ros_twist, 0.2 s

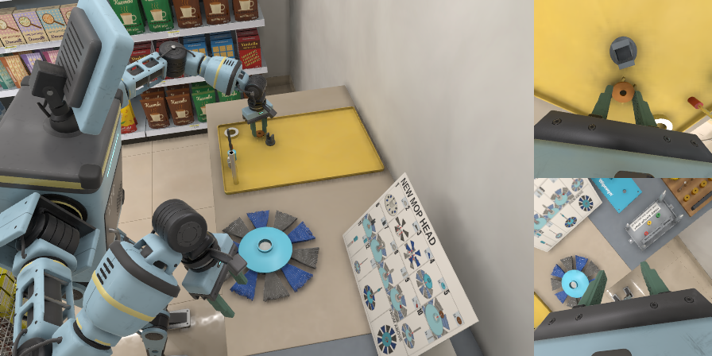R 437 -423 356, 32 -14 -94, -39 -92 0, 60. L 525 447 26, 0 0 -100, -91 -42 0, 35. Base. Camera 507 -802 1073, 2 69 -73, 100 -8 -5

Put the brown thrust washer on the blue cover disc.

right_twist: {linear: {x: 0.000, y: 0.000, z: 0.000}, angular: {x: 0.00, y: 0.00, z: 0.00}}
right_gripper: {position: 0.060}
left_twist: {linear: {x: -0.001, y: -0.005, z: 0.014}, angular: {x: 0.00, y: 0.00, z: 0.00}}
left_gripper: {position: 0.030}
cmd_vel: {linear: {x: 0.000, y: 0.000}, angular: {z: 0.00}}
